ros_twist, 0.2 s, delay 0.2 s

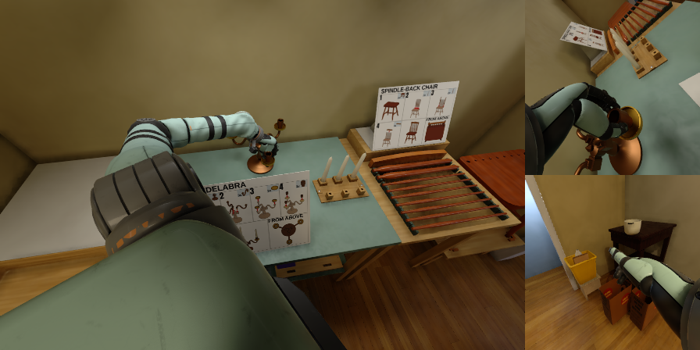R 277 -708 337, 74 6 -67, 8 -100 0, 0, tips 54 81 67, 19 68 88, 4 70 94. L 403 529 202, -1 3 -100, -99 15 1, 24, tips 14 -21 104, 20 -57 105, 5 -58 105. Base. Head 54 50. Camera 37 62 786, 37 52 -77, 81 -59 0

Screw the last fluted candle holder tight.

right_twist: {linear: {x: 0.000, y: 0.002, z: 0.001}, angular: {x: 0.00, y: 0.00, z: 0.00}}
right_gripper: {position: 0.000}
right_thumb: {thumb_x: 0.000, thumb_y: 0.000, thumb_z: 0.000}
right_index: {index_x: 0.000, index_y: 0.000, index_z: 0.000}
right_middle: {middle_x: 0.000, middle_y: 0.000, middle_z: 0.000}
left_twist: {linear: {x: 0.001, y: 0.001, z: -0.002}, angular: {x: 0.00, y: 0.02, z: -2.11}}
left_gripper: {position: 0.009}
left_thumb: {thumb_x: -0.011, thumb_y: 0.006, thumb_z: 0.001}
left_index: {index_x: 0.000, index_y: 0.000, index_z: 0.000}
left_middle: {middle_x: 0.000, middle_y: 0.000, middle_z: 0.000}
cmd_vel: {linear: {x: 0.000, y: 0.000}, angular: {z: 0.00}}
head: {pan: 0.00, tilt: 0.00}
